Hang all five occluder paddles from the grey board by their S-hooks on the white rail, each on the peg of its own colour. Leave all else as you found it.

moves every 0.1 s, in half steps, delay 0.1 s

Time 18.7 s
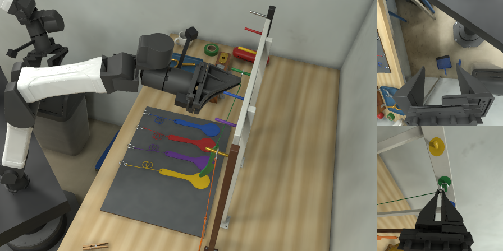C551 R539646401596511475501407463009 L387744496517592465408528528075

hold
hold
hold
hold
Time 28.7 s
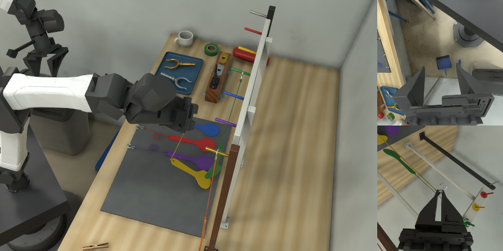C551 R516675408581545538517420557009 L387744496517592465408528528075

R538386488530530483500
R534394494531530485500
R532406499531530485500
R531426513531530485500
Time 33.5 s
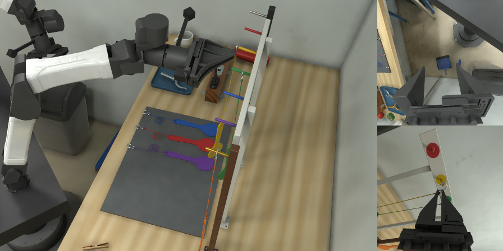C551 R538644422596500473490408463009 L387744496517592465408528528075

R519500490
R523504488
R523504488
R522502491
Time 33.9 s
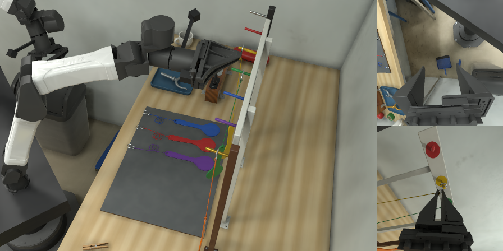C551 R541645420596500473490408463009 L387744496517592465408528528075

R517500495
R512498497
hold
hold
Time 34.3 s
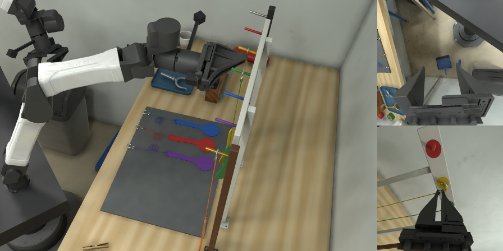C551 R544645420596500473490408463009 L387744496517592465408528528075

hold
hold
R503498497
hold
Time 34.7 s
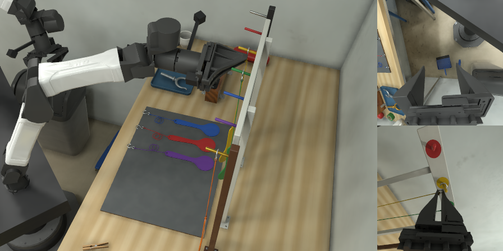C551 R544645420596500473490408463009 L387744496517592465408528528075

hold
hold
hold
hold
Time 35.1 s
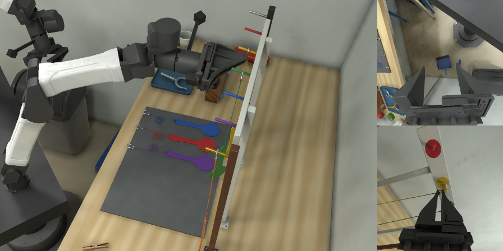C551 R544645419596500473489408463009 L387744496517592465408528528075

hold
R504498498502500499527
hold
R502500495
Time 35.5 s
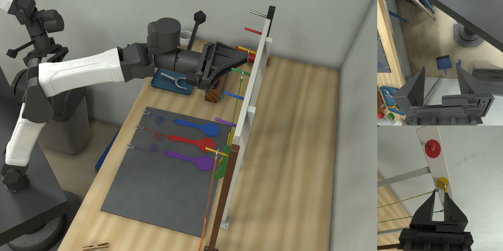C551 R544645420596500473489408462033 L387744496517592465408528528075

hold
hold
hold
hold
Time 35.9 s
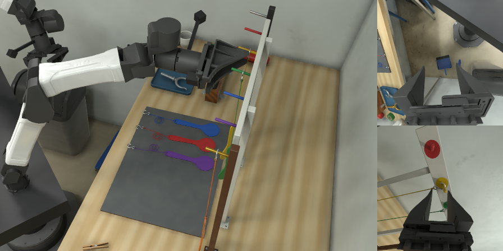C551 R544645419596500473489408462036 L387744496517592465408528528075

R501502497
R499502498
R487504501
R475504502498500501500
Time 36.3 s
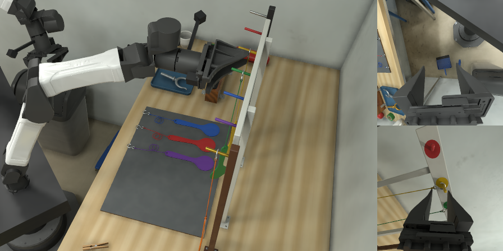C551 R544645420596500473489408462036 L387744496517592465408528528075

R453502507493494505500
R436500514487488505500
R424508521481480510500
R424520526473476514500
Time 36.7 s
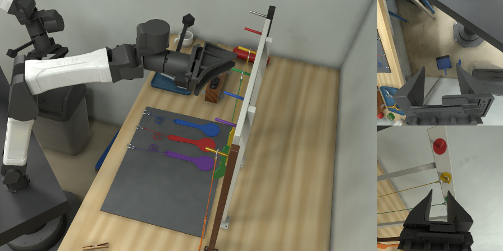C551 R536647421597503477495406467036 L387744496517592465408528528075

R428534530470472517500
R433548533469472520500
R437558535470472521500
R438562533470472521500
